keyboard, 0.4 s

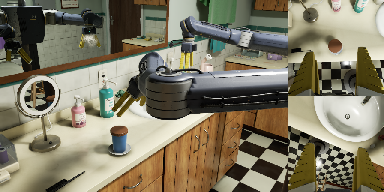R 242 399 1412, 0 100 0, 37 0 93, 110. L -63 446 979, -41 85 34, 63 0 78, 110. Camera 668, 0 37 93, 100 -1 0

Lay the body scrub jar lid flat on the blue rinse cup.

L> d1 r1 s1
